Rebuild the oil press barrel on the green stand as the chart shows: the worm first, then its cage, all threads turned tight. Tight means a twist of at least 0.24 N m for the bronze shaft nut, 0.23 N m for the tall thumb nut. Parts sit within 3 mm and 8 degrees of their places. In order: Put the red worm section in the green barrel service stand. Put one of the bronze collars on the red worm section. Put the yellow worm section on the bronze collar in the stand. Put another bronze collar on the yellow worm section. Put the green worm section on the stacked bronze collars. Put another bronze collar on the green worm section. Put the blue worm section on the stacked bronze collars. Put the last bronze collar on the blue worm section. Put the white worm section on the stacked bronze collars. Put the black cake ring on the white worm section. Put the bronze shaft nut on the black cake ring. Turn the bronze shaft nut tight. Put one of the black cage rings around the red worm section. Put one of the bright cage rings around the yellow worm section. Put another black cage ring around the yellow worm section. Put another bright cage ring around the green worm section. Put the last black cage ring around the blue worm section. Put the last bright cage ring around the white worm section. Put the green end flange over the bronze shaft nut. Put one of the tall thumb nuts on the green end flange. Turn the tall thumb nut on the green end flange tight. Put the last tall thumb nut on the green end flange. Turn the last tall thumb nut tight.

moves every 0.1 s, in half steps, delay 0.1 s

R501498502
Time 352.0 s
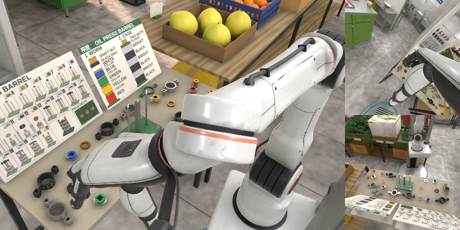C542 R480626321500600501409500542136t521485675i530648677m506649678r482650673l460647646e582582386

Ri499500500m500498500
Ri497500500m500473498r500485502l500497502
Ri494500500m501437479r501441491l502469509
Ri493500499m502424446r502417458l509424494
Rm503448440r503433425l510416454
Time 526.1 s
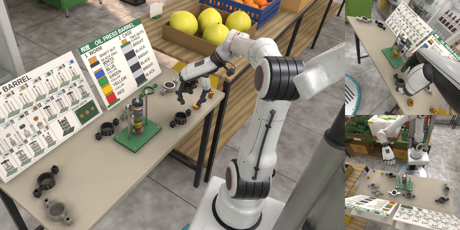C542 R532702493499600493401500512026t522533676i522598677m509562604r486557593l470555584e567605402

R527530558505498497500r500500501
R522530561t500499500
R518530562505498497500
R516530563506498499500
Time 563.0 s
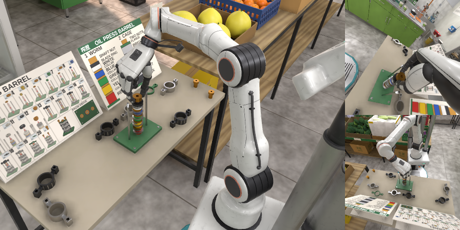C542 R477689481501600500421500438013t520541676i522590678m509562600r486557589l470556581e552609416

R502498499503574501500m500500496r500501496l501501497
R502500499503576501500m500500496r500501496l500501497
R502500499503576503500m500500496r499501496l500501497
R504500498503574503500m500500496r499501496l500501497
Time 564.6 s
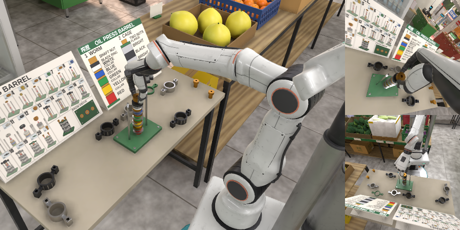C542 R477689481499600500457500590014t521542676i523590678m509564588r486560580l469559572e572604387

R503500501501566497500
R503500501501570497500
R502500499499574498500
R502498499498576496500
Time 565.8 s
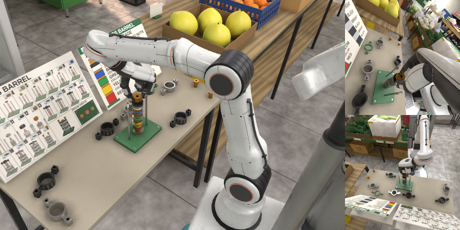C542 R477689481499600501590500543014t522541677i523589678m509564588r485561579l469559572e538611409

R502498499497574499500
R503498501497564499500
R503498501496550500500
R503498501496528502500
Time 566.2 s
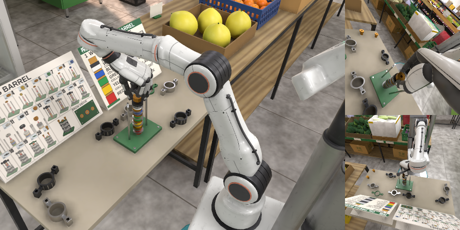C542 R477689481501600501599500486014t521541677i523590678m509564588r485561579l469559572e527619420

hold
R502498499
hold
R502498499500500500500t504519494i502482494
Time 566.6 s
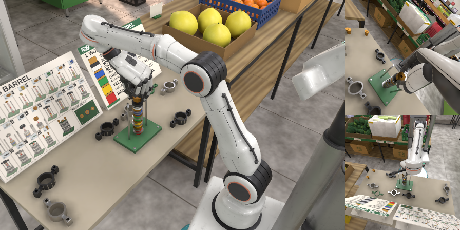C542 R477689481500600500598500479014t521541677i522590678m509564588r485561579l469559572e526620421

R502498499500502500500t501506499i500495499
Rt500499500i500501500
R504498498500502500500t500499500
R504498498500504500500t500499500i500501500
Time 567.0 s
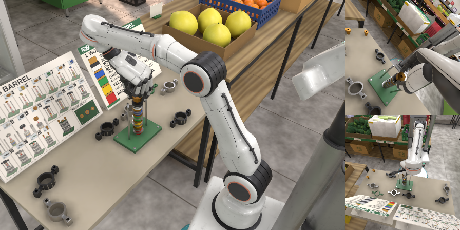C542 R477689481500600500597500477017t521539677i522592678m509564588r485561579l469559572e526620421

R502498499t500498500i500502500
R502500499500496500500t500495500i500506500m500500503r500499502l500499502
R502500499500474500500m500498507r500498506l500498505
R502498499500452500500t501498500m500499508r500498505
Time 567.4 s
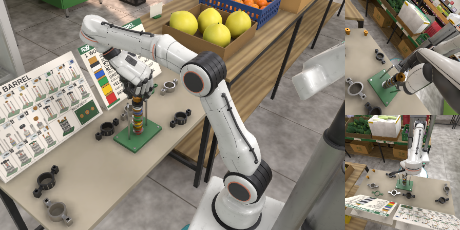C542 R477689482500600500599500484024t521534677i522597678m509563592r486559582l469558575e527619420

R502496499500438500500i499501500m499500509r500498509l501498507
R502496499500432500500t500501500m499500509l501500505
R501498497501428502500m500499507r500499507l500501504
R502498499503426501500r500500503l501500502
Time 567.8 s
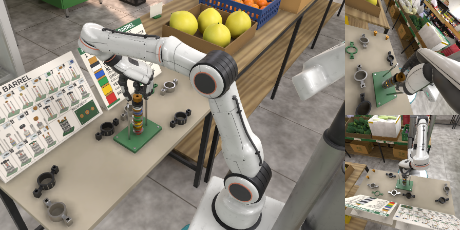C542 R477689481500600499595500533024t521535677i521598678m509562603r486557592l469557582e534613412

R502496499503428501500m500500502r500500502l501499503
R502496499501428502500l501499501
R502496499501428502500l501499501
R504496498503428501500
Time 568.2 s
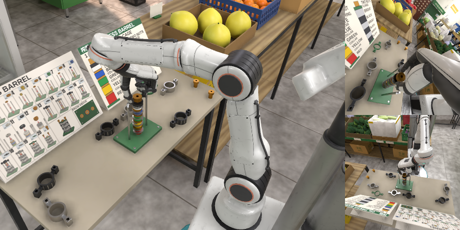C542 R477689482501600499564500577024t521535677i521598678m509562605r486557594l470556584e548607402

R504496498503428501500
R502496499501428502500
R502498499502428504500
R502498499502428504500
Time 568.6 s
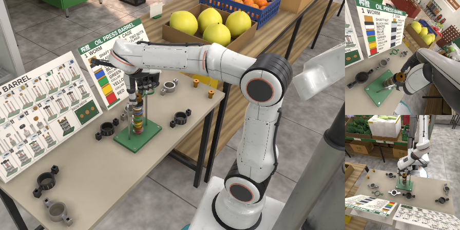C542 R477689482502600499514500599024t521535677i521598678m509562605r486557594l470555584e562604394

R504496498502428504500
R502496499499430503500
R502498499499436503500
R502498499502442504500
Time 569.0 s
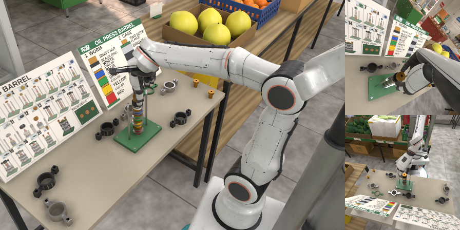C542 R477689481502600499464502593024t521535677i521598678m509562605r486557594l470555584e571604388

R502498499502448504500
R503498501500452504500
R503498501499454503500
R503498501499456503500
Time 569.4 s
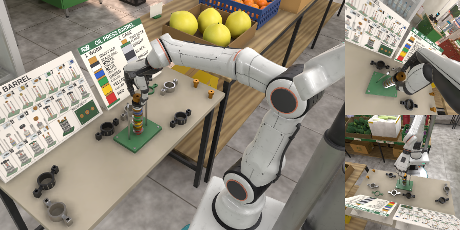C542 R477689481501600500432501573024t521535677i521598678m509562605r486557594l470555584e572605386

R501498502499456503500
R501498502499454503500
R501498502499450503500
R500500500498446501500
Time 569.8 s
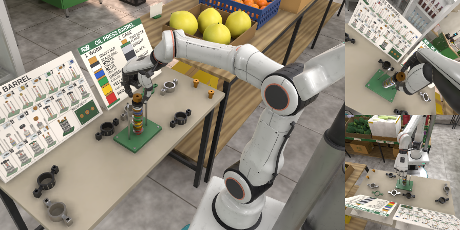C542 R477689481501600501411500545024t521535677i521598678m509562605r486557594l470555584e569604389

R500500500498444501500
R500498500498438501500
R502498499496434502500
R502500499496430502500
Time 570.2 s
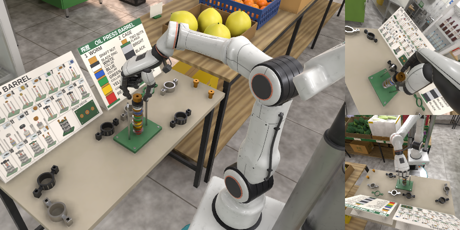C542 R477689481500600502400500501024t521535677i521598678m509562605r486557594l470555584e563605398

R500500500497428499500
R500498500497428499500
R500500500496428500500
R503500501495430498500
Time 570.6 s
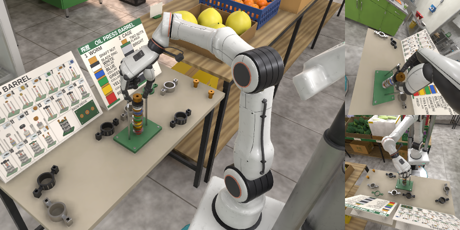C542 R477689481499600502414500449024t521535677i521598678m509562605r486557594l470555584e554608413

R502500499497436497500
R499498498497446497500
R499498498497466497500
R502500499
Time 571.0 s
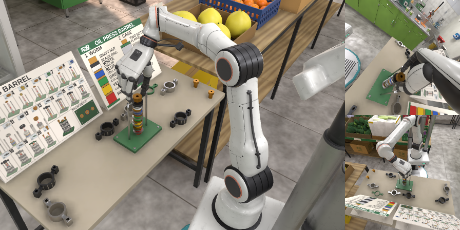C542 R477689481499600501439500420024t521535677i521598678m509562605r486557594l470555584e547612423

hold
hold
Rt500503500i500497500
R502498499500502500500t500506500i500494500
Rt500506500i500494500
